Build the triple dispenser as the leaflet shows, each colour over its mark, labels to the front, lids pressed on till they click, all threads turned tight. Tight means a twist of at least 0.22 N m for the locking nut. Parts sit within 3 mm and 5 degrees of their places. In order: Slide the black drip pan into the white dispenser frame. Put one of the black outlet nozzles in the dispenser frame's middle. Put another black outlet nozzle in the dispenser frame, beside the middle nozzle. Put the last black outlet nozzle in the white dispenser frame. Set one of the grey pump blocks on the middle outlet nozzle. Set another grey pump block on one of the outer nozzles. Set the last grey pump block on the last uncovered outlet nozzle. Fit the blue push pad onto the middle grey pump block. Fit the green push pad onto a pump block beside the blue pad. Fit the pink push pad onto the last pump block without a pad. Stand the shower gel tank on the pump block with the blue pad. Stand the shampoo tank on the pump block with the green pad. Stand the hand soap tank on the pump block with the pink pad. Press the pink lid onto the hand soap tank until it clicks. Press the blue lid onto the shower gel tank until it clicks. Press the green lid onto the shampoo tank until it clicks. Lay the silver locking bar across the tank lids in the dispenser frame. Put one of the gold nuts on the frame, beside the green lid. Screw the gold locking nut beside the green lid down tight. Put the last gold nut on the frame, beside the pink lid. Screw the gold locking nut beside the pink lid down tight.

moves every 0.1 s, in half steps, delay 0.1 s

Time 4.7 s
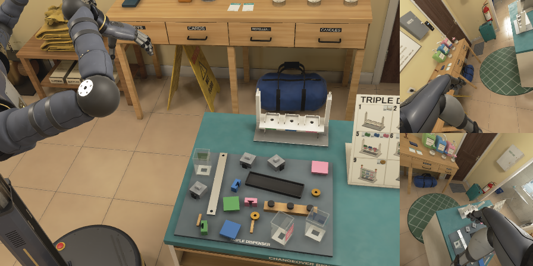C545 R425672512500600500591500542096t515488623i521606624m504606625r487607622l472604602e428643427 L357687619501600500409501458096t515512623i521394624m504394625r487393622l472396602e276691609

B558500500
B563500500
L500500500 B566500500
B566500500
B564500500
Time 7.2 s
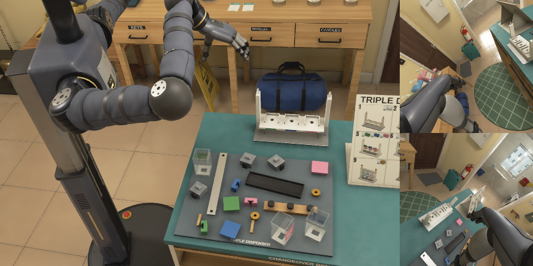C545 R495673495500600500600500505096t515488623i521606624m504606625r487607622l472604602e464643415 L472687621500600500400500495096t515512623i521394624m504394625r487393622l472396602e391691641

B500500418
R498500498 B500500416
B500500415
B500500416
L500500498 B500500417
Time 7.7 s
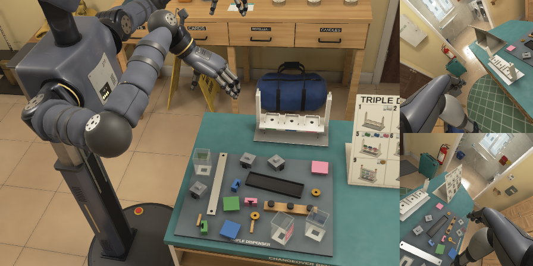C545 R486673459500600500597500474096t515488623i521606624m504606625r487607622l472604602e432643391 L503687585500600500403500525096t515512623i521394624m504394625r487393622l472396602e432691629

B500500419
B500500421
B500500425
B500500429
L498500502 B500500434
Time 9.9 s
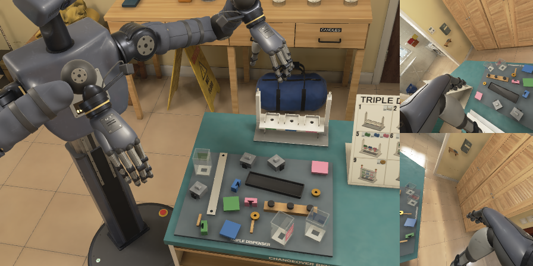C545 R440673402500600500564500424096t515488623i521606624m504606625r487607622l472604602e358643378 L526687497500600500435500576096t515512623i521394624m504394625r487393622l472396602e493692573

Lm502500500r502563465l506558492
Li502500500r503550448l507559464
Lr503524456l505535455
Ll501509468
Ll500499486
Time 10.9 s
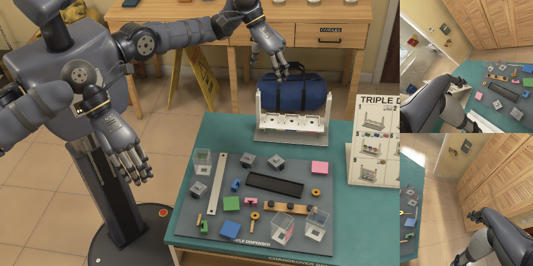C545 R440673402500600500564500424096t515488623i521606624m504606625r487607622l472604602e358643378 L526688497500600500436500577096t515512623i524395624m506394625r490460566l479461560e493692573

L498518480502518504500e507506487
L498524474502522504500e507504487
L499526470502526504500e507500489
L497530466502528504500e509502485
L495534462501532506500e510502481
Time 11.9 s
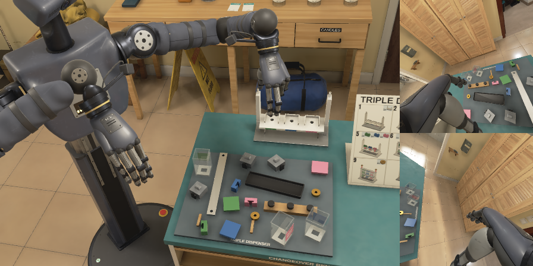C545 R440673402500600500564500424096t515488623i521606624m504606625r487607622l472604602e358643378 L524703480493600506481493598096t515512623i524395624m506394625r490460566l479461560e499691565

L497544460496534502500e512492479
L497544464496532502500e512488481
L501542466494528501500e511488483
L503542470494526499500e509490485
L504540476494524499500e509490485
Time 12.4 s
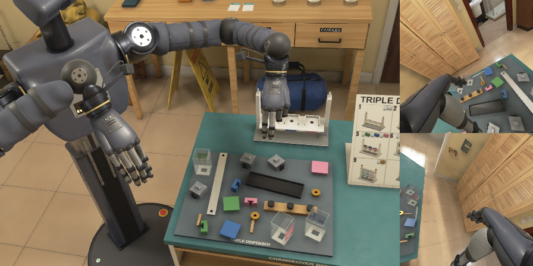C545 R440673402500600500564500424096t515488623i521606624m504606625r487607622l472604602e358643378 L524715469493600505512496599096t515512623i524395624m506394625r490460566l479461560e502689559

L506538479496522496500e509486487
L509536483496518496500e509484487
L511534485496516496500e507484489
L511530489496512496500e505488492
L511526493496510496500e503492494
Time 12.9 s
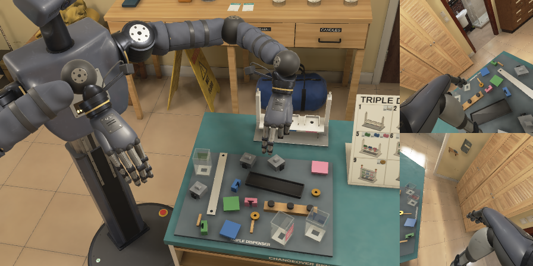C545 R440673402500600500564500424096t515488623i521606624m504606625r487607622l472604602e357643378 L526725464496600502531499595096t515512623i524395624m506394625r490460566l479461560e504686555

L510522495498508496500e503492494
L508516497498508496500e503494494
L506512497498506496500e502494498
L506508499e502496498
L504504500
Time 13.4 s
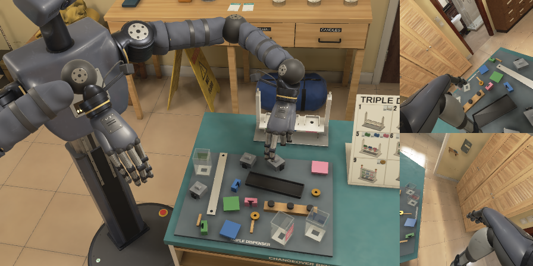C545 R440673402500600500565500424096t515488623i521606624m504606625r487607622l472604602e358643378 L528731462499600500538500592096t515512623i524395624m506394625r490460566l479461560e505684553

hold
L498500500
hold
hold
L500502500t500493501i500510501m500507500
L500504500t500488501i500515501m500512500
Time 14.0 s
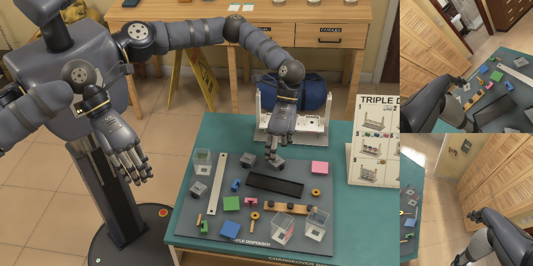C545 R440673402500600500564500424096t515488623i521606624m504606625r487607622l472604602e357643378 L529731462500600500538500592096t515512623i524395624m506394625r490460566l479461560e505684553

L498508500t500488501i500514500m500512500
L498510500t500487500i500511500m500512500
L496516500t500487500i500512500m500512500
L496520500t500487500i500513500m500512500
L496524500502500498500t500487500i500512500m500512500
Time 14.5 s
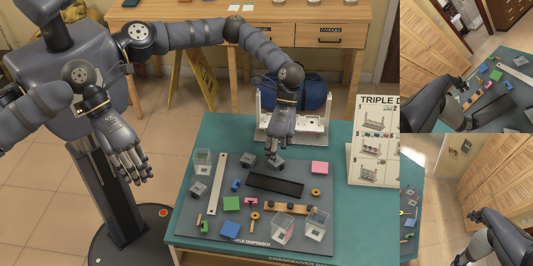C545 R440673402500600500564500424096t515488623i521606624m504606625r487607622l472604602e358643378 L528735462500600500538500592062t515492624i524417625m506413625r490460566l479461560e505684553

L496526498t500489500i500512500m500512500
L496530496502500500500t500490500i500512500m500512500
L496532496t500491500i500512500m500512500
L496534496502500500500t500491500i500506500m500512500
L494536497502500498500t500490500i500506500m500510500
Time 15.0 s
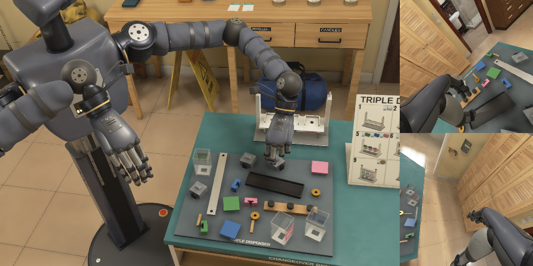C545 R440673402500600500564500424096t515488623i521606624m504606625r487607622l472604602e358643378 L527742462500600501538499592028t515477624i524436626m506432625r490460566l479461560e505686553

L494538495504500498500t500491500m500505500
L493540493t500496500m500503500
L495540492502500498500t500500499
L495540492504500498500t500495499i499503499m500504499r500500499l500500499
L497540492t500498500i500501500m500501500r499500500l501500500
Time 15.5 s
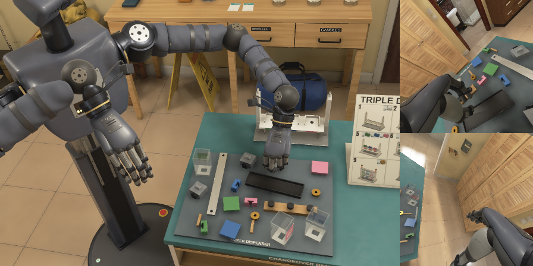C545 R440673402500600500564500424096t515488623i521606624m504606625r487607622l472604602e358643378 L526753460502600504538495592014t515468624i524440626m506440626r490460566l479461560e505690550

L497538490504500498500t500495499i499503499m500502499r500500499l500500499
L497536490t500501500i500499500m500499500r500500501l500500501e502508482
L497534490504500498500
L497532490t500502501
L497530492504500500500
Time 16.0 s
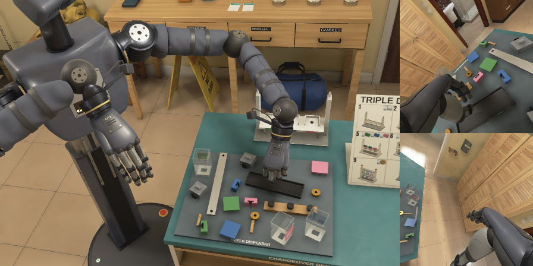C545 R440673402500600500565500424096t515488623i521606624m504606625r487607622l472604602e358643378 L525763458503600508538492592010t515466624i523441625m506441625r490460566l479461560e505693545

L499526494
L499524492502500498500
L499522494502500498500
L499518494
L502514498502500498500
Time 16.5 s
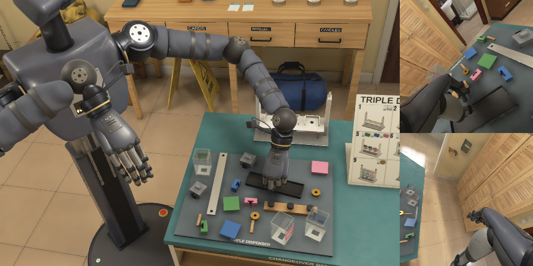C545 R440673402500600500564500424096t515488623i521606624m504606625r487607622l472604602e358643378 L525770456504599510538489592011t515466624i523441625m506441625r490460567l478461560e505697541

L502510498
hold
hold
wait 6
L500502500
L500506500
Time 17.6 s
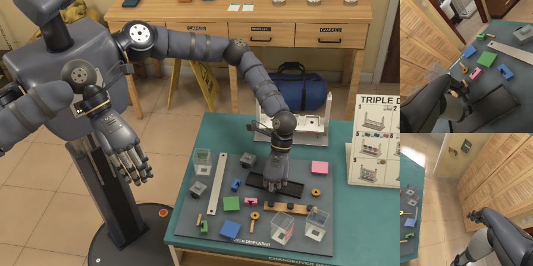C545 R440673402500600500564500424096t515488623i521606624m504606625r487607622l472604602e358643378 L526772456505599511538488592011t515466624i523441625m506441625r490460567l478461560e505698540

L498510498500502502500
L498512498
L500512500
L500510502
L500510500
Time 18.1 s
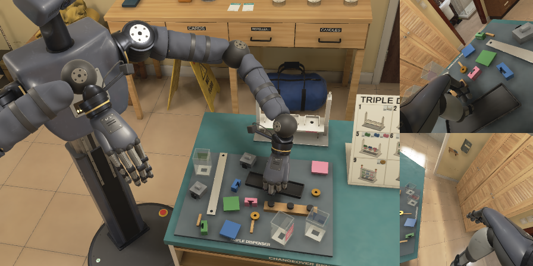C545 R440673402500600500564500424096t515488623i521606624m504606625r487607622l472604602e358643378 L525774455504599511539489591011t515466624i523441625m506441625r490460567l478461560e504699539

L500512500
L500512500
L500510500
L500510500
L500508500
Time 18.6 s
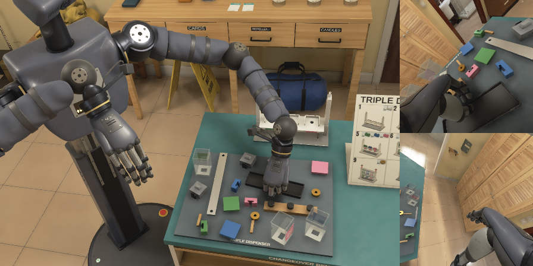C545 R440673402500600500564500424096t515488623i521606624m504606625r487607622l472604602e358643378 L526777455504599511539489591011t515466624i523441625m506441625r490460567l478461560e504701538

L500506500
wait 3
L500506502
L500508502
L500510502
L500512502
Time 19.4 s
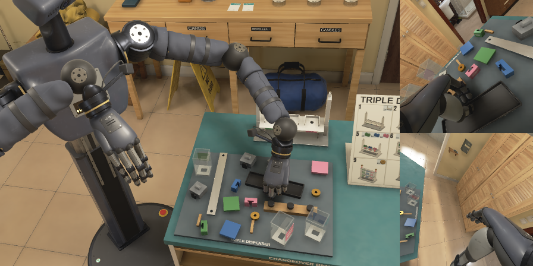C545 R440673402500600500564500424096t515488623i521606624m504606625r487607622l472604602e358643378 L526778455504599511539489591011t515467624i523441625m506441625r490460567l479461560e504701538

L502500500
L500500500t499499499
hold
Lt500499500
hold
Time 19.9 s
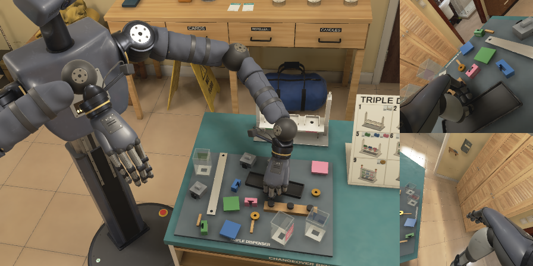C545 R441673402500600500564500424096t515488623i521606624m504606625r487607622l472604602e357643378 L526778455504599511539488591011t515466624i523441625m506441625r490460567l479461560e504701538

hold
Lt500497500i500503500m500504500
L500498500t500495500i500504500
L500492502m500504500
L500486500t500495500i500504500m500505500
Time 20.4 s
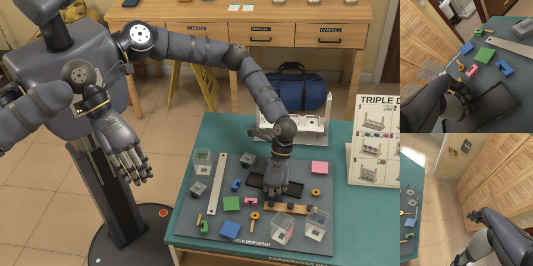C545 R440673402500600500564500424096t515488623i521606624m504606625r487607622l472604602e357643378 L526778455504599511539488591006t515464624i523443625m506443625r490460567l478461560e504701538

L498476500t500495500i500504500
L498468500i500504500m500505500
L500466500t500498499i500501499m500501499r500500499l500500499
L500468500t501493498i499503499m500503499r500500498l500500498
L500474500t501490497i499504499m500504498r500500497l501500497
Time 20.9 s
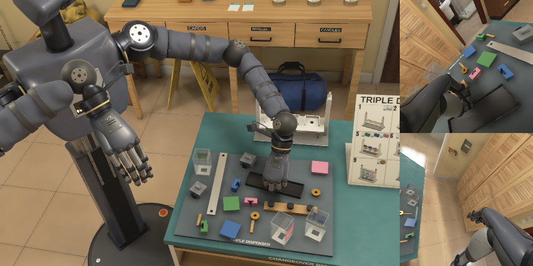C545 R440673402500600500564500424096t515488623i521606624m504606625r487607622l472604602e358643378 L525771455504599511539489591000t515459625i524448625m506448625r490460567l478461560e505698540

L500482498i499504499r500500497
L500490500t501492497m500504498r500500497l501499497
Lt501492497r500500497
Lt500497499i500502499m500502499r500500497l500500498
Lr500500497l500500498
